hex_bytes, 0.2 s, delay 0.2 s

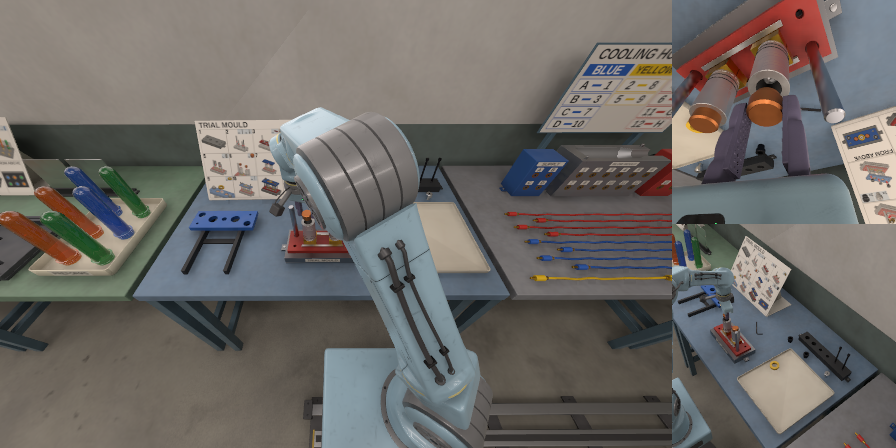R -97 446 463, 0 100 0, -97 0 25, 29. Base. Head 0 47. Camera 616, 0 73 68, 100 0 0

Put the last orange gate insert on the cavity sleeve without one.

7FD7FC83B80280D7FFFFF800800800800800
